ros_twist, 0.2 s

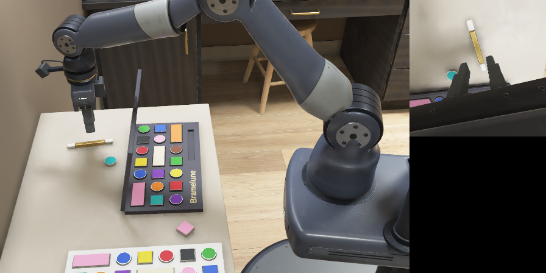R 638 -38 71, 1 0 -100, 31 -95 0, 30. Base. Camera 252 829 781, 10 -76 -64, -99 -13 -1

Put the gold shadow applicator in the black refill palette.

twist: {linear: {x: 0.034, y: -0.004, z: -0.080}, angular: {x: -0.05, y: 0.05, z: 0.04}}
gripper: {position: 0.030}
cmd_vel: {linear: {x: 0.000, y: 0.000}, angular: {z: 0.00}}
